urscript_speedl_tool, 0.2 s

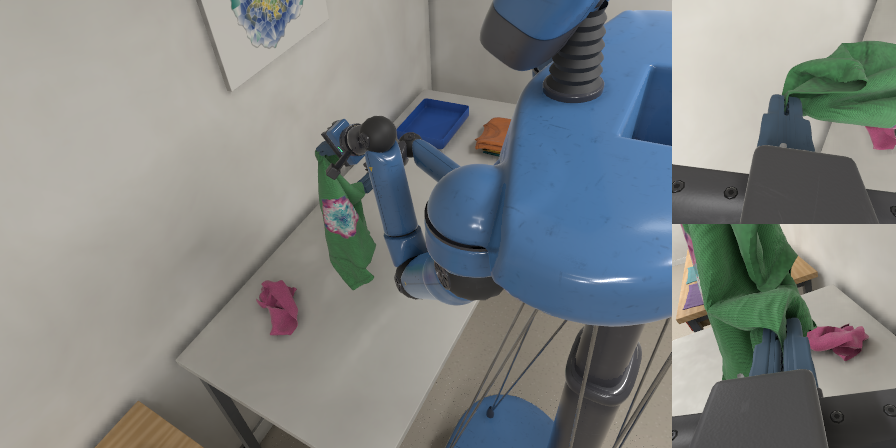R -89 940 1135, -76 17 -63, -64 0 77, 6. L -142 695 1016, -59 50 63, 46 85 -24, 2. Base. Camera 2086, -11 68 73, 99 16 0

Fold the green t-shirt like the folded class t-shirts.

speedl(in_tool([0.135, 0.006, -0.137, -0.40, -0.05, 0.08]), a=5) # right
rq_move(255) # right
speedl(in_tool([-0.022, 0.019, 0.025, 0.00, 0.00, 0.00]), a=5) # left
rq_move(254) # left
set_base([0.000, 0.000, 0.00])
